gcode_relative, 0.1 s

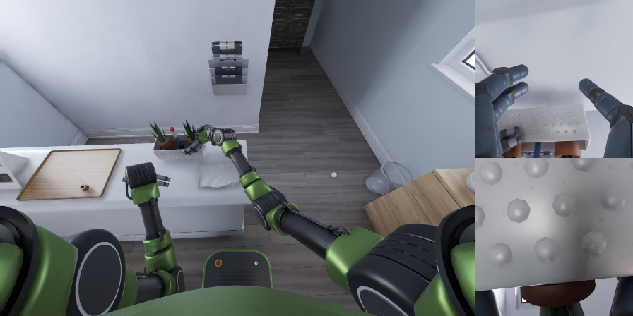R 638 248 117, -4 86 -50, -100 -4 1, 94, tips 0 -55 145, 12 56 147, -12 56 147. L 440 351 97, 32 -7 -94, 21 98 0, 60, tips 0 39 145, 12 -38 147, -12 -38 147. Base. Head 0 56. Camera 107 0 771, 56 0 -83, 0 -100 0

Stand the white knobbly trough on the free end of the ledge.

T1 G91 G1 X0.0 Y0.0 Z0.0 A0.0 B0.0 C0.0 S78.9
M100 (base) 1.1 -23.7 -0.1
